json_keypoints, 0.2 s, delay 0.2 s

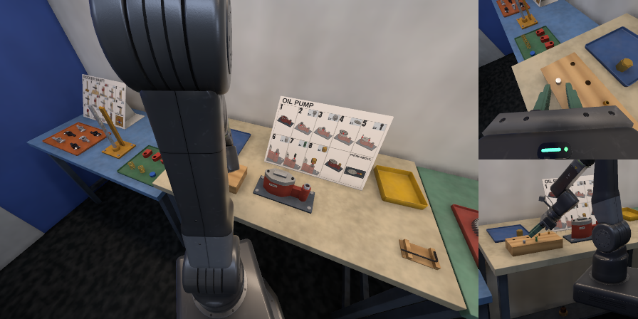R 435 -5 955, 66 32 -68, 44 -90 0, 30. Camera -90 -21 1477, 70 -18 -69, -25 -97 0
{"arm": {"points": [355.1, -43.6, 1036.0, 423.8, 17.2, 954.8, 445.4, -27.4, 954.8]}}

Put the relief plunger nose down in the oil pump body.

{"arm": {"points": [371.9, -35.2, 1020.3, 440.7, 25.6, 939.2, 462.3, -19.0, 939.2]}}
